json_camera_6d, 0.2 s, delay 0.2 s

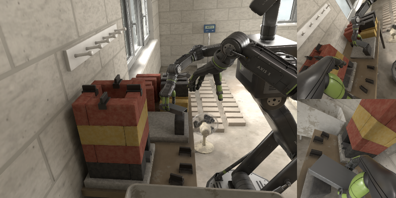R 129 45 1301, 14 92 36, -61 37 -70, 50, tips 15 15 124, 24 80 125, 6 80 125, -10 43 56, -22 42 51. L 221 -25 824, 6 89 45, 55 34 -76, 96, tips 15 12 123, 21 -106 124, 4 -106 125, -13 -107 122, -28 -104 102. Base. Camera 813, -7 -89 -44
{"right": {"position": [0.129, 0.045, 1.301], "rotation": [0.781, 0.115, -0.614, -0.608, 0.366, -0.704], "gripper": 0.050, "thumb": [0.015, 0.015, 0.124], "index": [0.024, 0.080, 0.125], "middle": [0.006, 0.080, 0.125], "ring": [-0.010, 0.043, 0.056], "little": [-0.022, 0.042, 0.051]}, "left": {"position": [0.221, -0.025, 0.824], "rotation": [0.831, -0.298, 0.471, 0.553, 0.344, -0.759], "gripper": 0.096, "thumb": [0.015, 0.012, 0.123], "index": [0.021, -0.106, 0.124], "middle": [0.004, -0.106, 0.125], "ring": [-0.013, -0.107, 0.122], "little": [-0.028, -0.104, 0.102]}, "base": [0.000, 0.000, 0.000]}

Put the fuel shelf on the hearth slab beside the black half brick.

{"right": {"position": [0.141, 0.015, 1.362], "rotation": [0.913, -0.018, -0.408, -0.366, 0.404, -0.838], "gripper": 0.035, "thumb": [0.017, 0.046, 0.117], "index": [0.022, 0.063, 0.123], "middle": [0.005, 0.064, 0.121], "ring": [-0.010, 0.043, 0.056], "little": [-0.022, 0.042, 0.051]}, "left": {"position": [0.221, -0.025, 0.824], "rotation": [0.830, -0.297, 0.471, 0.553, 0.344, -0.759], "gripper": 0.096, "thumb": [0.015, 0.012, 0.123], "index": [0.021, -0.106, 0.124], "middle": [0.004, -0.106, 0.125], "ring": [-0.013, -0.107, 0.122], "little": [-0.028, -0.104, 0.102]}, "base": [0.000, 0.000, 0.000]}
